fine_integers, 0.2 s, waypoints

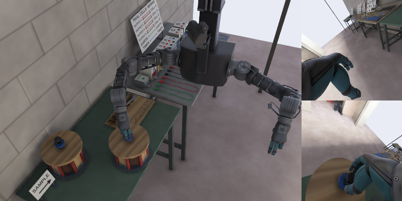R 695 -252 242, -10 -6 -99, 83 54 -12, 46, tips 15 16 125, 24 78 126, 6 78 126, -10 40 66. L 547 488 282, -3 2 -100, -100 4 3, 71, tips 15 -4 124, 24 -90 125, 6 -89 125, -10 -41 66. Base. Camera 1488 306 1434, -63 -32 -71, -39 92 -6
69464,-25244,24243,-14739,-27013,1645,4648,1508,1628,12468,2410,7756,12559,590,7795,12592,-978,4020,6564,54662,48823,28248,21662,-22637,-516,7063,1513,-395,12441,2379,-8969,12542,634,-8947,12517,-982,-4057,6613,0,0,0

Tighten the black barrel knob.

69445,-25258,24247,-14967,-26881,1640,3676,1508,2128,12468,2410,7206,12559,590,7195,12592,-976,4020,6575,54658,48809,28251,21660,-22638,-512,7036,1511,-382,12444,2377,-8950,12543,555,-8965,12517,-979,-4029,6535,1,1,0
